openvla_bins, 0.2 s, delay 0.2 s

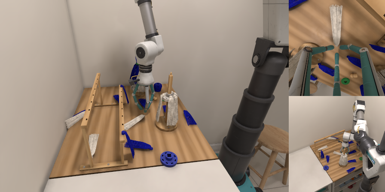R 1 65 832, -2 88 48, -21 -47 86, 22, tips 0 -17 199, 15 9 199, -15 9 199. Base. Camera 518, 1 -87 -49

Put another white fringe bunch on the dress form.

128 128 128 128 128 128 32 128 128 128 128 128 128 128 128 128 128 128 128
